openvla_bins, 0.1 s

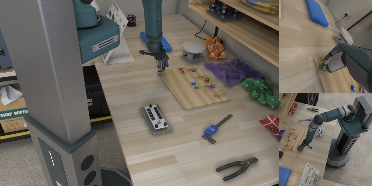R 129 -126 1417, 1 81 58, 57 -48 67, 3, tips 15 34 125, 16 61 126, 7 44 74. Base. Camera 761, 2 -81 -59

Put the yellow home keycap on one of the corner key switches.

127 128 128 131 131 137 0 128 128 128 128 128 128 128 128 127 128 128 128
